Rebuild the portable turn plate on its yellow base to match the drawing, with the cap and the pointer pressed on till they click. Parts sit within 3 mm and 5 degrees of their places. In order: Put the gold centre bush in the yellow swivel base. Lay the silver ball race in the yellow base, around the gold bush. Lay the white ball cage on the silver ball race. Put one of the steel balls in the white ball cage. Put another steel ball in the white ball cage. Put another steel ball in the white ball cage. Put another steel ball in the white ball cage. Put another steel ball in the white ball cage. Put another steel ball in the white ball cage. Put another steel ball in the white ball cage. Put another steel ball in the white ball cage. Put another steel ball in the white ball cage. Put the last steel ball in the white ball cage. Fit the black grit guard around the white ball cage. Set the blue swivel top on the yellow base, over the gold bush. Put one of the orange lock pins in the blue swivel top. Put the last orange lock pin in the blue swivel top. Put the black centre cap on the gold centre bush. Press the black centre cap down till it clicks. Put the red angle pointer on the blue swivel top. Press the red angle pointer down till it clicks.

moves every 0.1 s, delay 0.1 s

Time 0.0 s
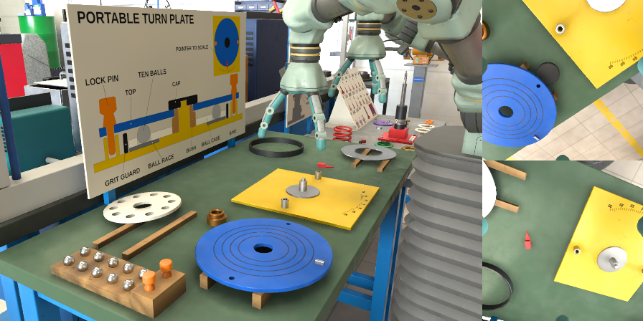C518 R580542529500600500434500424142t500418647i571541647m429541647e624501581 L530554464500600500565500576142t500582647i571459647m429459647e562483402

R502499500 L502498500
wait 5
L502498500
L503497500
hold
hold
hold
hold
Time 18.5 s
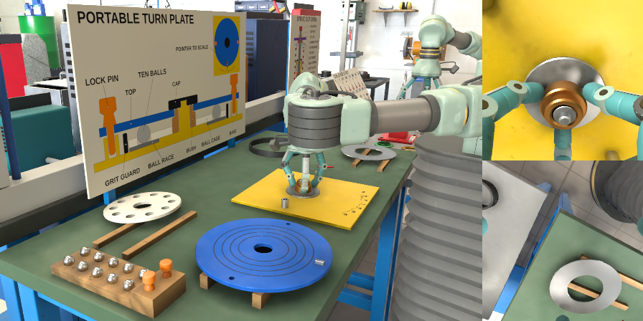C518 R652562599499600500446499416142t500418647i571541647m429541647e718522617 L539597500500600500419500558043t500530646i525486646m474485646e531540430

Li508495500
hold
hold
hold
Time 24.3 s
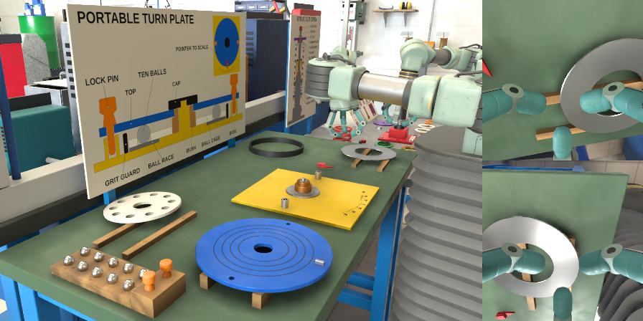C518 R629581593486599495556504417032t500474633i520512632m480512632e703529621 L586585578516599503518494598034t500527634i521488632m480488632e553531509

R487523495503481503500t500502499e491508502 L511530517503508499500t500497499
R490531496502486503500t500505499i502501501m498501501 L505526507m498499501
R494534497501492502500t500505499 L502517501m499500500
R498529498 Lt500499500
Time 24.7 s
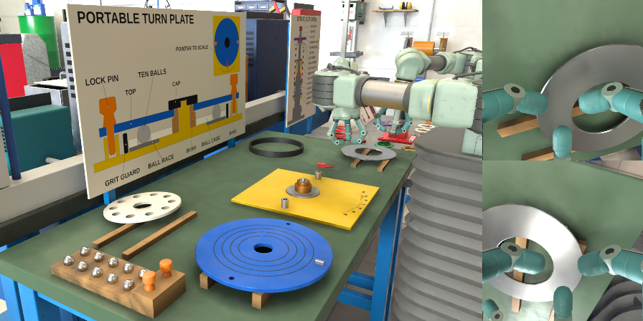C518 R626588592484599495569507428031t500475633i520512632m480512632e700531621 L588593582517598504525491596032t500525633i520489632m479488633e556537513

R500518498 L501502499
hold
hold
hold
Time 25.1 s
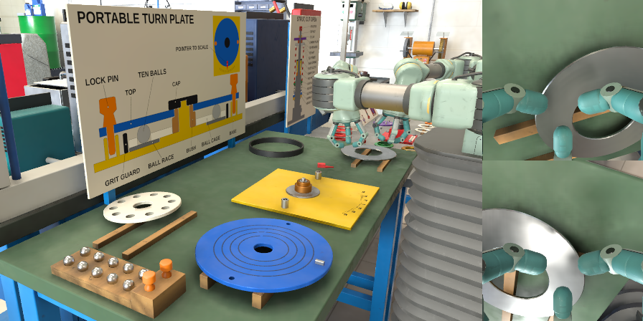C518 R625595592483598495570508429032t500476633i520512632m480512632e700535621 L589595583517598505525491596031t500524633i521489632m479488633e556538513

hold
R500498499
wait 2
R499497498 L500498497
hold
R499498498
hold
L500499499
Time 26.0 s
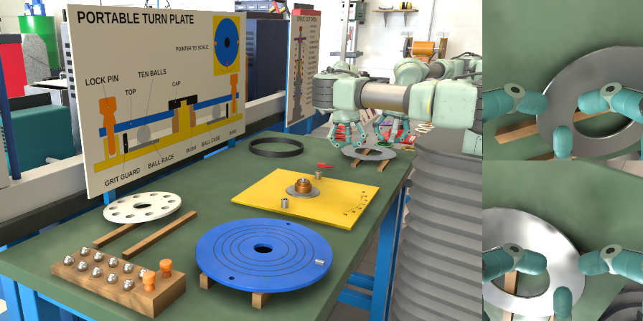C518 R625594592483598495570508429032t500476633i520512632m480512632e700535621 L588595582517598505525491596031t500524633i521489632m479488633e556538512

hold
R500500498 L500500499
R500505497 L500504497
R500511496 L500510496
R500516495 L500515496
R500518496 L501517497
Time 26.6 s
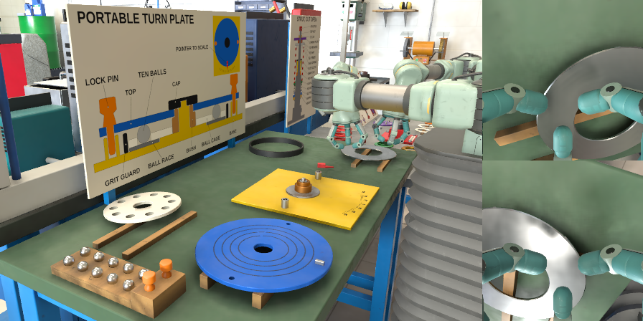C518 R625596592483598495570508429032t500476633i520512632m480512632e700536621 L588596582517598505525491596031t500524633i521489632m479488633e555539512

R498514496 L502513498
R496509497 L504509499
R495504497 L506503500
R494501497 L507501500
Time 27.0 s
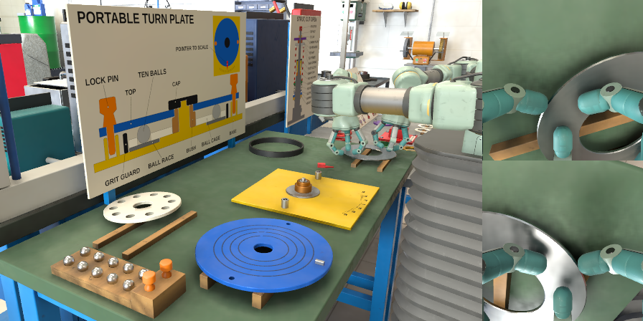C518 R624601591483598495570508429032t500476633i520512632m480512632e699539621 L589601582517598505525491596031t500524633i521489632m479488633e555542512

R494500496 L507500500
R493500497 L508500500i499500500
R494500497
R496500498500499500500i498499499 Li496501500
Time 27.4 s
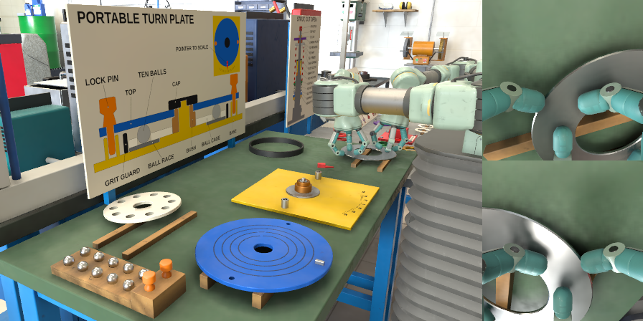C518 R623601590483598495570508429033t500476632i524513633m480512632e697539621 L590601582517598505525491596033t500524633i524487632m479488633e556543513

R497500498t500502499i494497498m503498499
Rt500503499i493496497m504497498 Li494502500
Li493503500
Ri493496498 Li492503500
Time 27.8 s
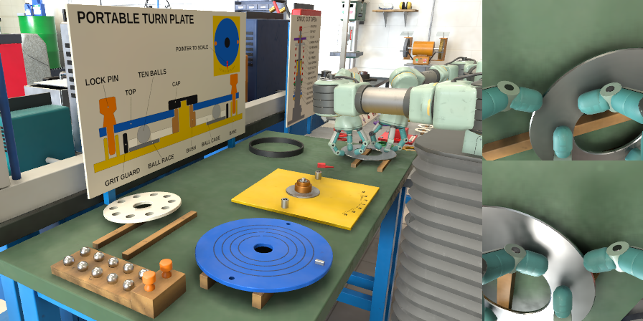C518 R622601590484599495570508429032t500478632i525514632m482510631e696539621 L591601582516599505525491596034t500524633i525486633m479488633e556542513

R498498498 L504499499i492504500
R498494498t500497501i495497501m496503502 L504497499i491504499
R498489498 L505491499i491504499
R498482498i493496500 L505484499i490505498
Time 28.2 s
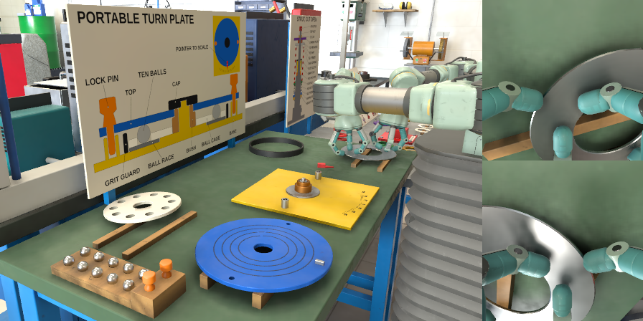C518 R622601590484599495570508429031t500479631i525514633m483510631e696539621 L590601582516599505525491596034t500524633i524486634m479488633e556542513

R498475498 L505476499i490505496
R498468498i490494496 L504468499i490506494
R499467498i488493494 L503467498i489506493
R498470498i487493493 L503470498
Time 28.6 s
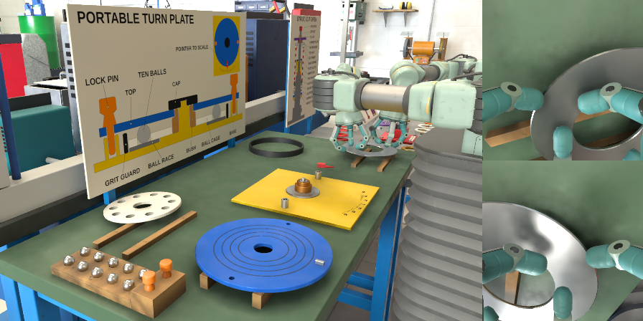C518 R622594590484599494570508429037t500476632i527516637m479512632e696535621 L591594583516599505525491596034t500524633i523486636m479488633e556537513

R498477498i486492492 L503478498i489507492
Ri485492491 L503486499i489507492
Ri485491490 L504492499i489507491
Ri484491490 Li488507491
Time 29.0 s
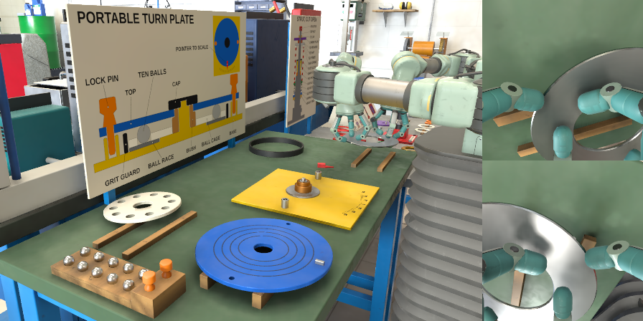C518 R622589590484599494570507429036t500476632i526515636m479512632e696533621 L591589582517599505525491596033t500524633i523486635m479488633e556534513

Ri484490490 Li488507490
Ri484490489 Li487508490
Ri483490489
Li486508490
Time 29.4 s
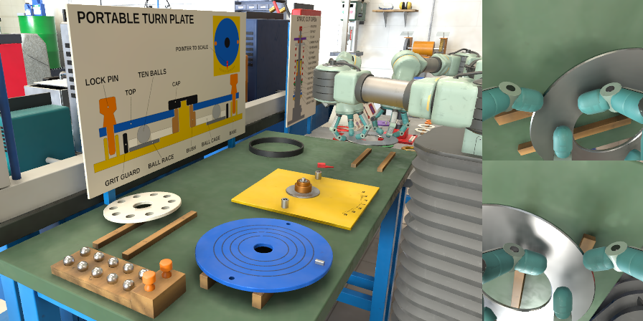C518 R623588590484599494570507429035t500476632i525514634m479512632e696532621 L590588582516599505525491597034t500524633i524486634m479488633e556533513

Ri482490488 Li485508490 B500501499
Li485509490 B497507496
Li484509490 B494516491
Ri482490488 Li484509489 B490526484
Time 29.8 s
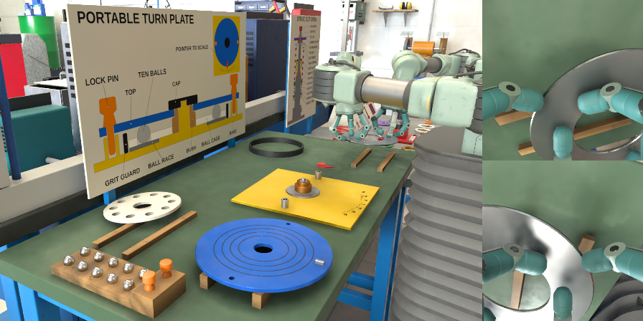C518 R623589590484599494570507429034t500476632i523514633m479512632e696532620 L590588582516599504525492596034t500524633i524486633m479488633e556533512

Li483509489 B487536478
Ri481489487 B484545474
Li482510489 B482552470
Li482510488 B480557466
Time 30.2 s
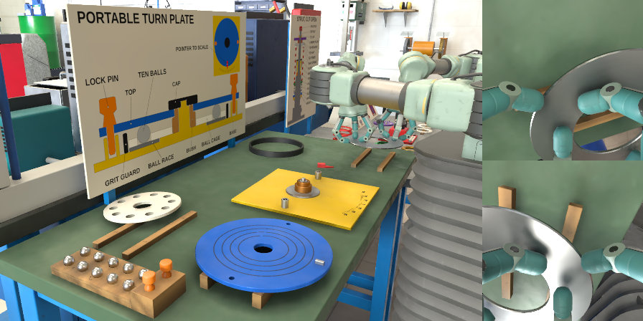C518 R624588577484599495565507425033t500476632i523513633m479512632e699532603 L591588571517599504531491595034t500524633i524487633m479488633e552533504

Li481510488 B478561463
Ri481489486 B478564462
B478564462
Ri481488486 Li481511487 B478563463
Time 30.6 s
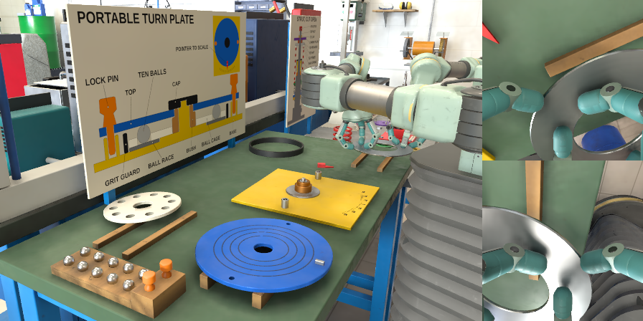C518 R624588555484599497557507418033t500476632i522513633m479512632e701532574 L590588553517599502541491591034t500524633i523486633m479488633e544533491

Li480511487 B479560465
Li480512487 B481555468
R496497501i481489486 B483548471
Li480512486 B485540476
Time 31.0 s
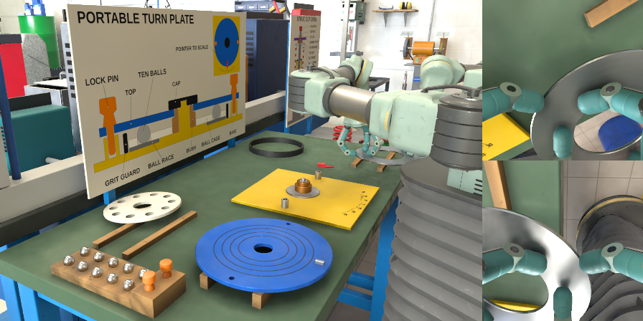C518 R621588534484599499548507412032t500476632i522512633m479512632e700532544 L587588535517599500550491586033t500524633i523487633m479488633e535533478

Ri480489486 B488532481
Li479512486 B492522487
B496512493
hold
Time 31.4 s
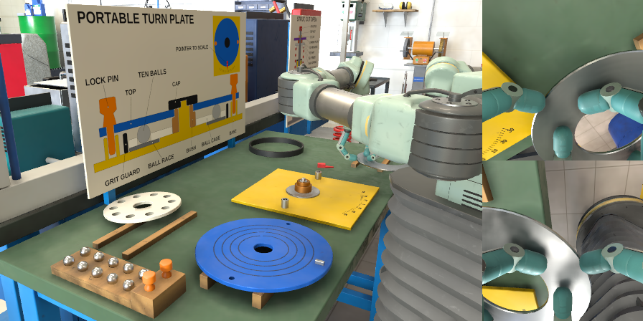C518 R618588522484599500542507410032t500476632i522513633m479512632e698533527 L584588525517599499555491583033t500524633i522487633m479488633e530533472

Ri480488485
Li480511486
Li480511485
Li479511485
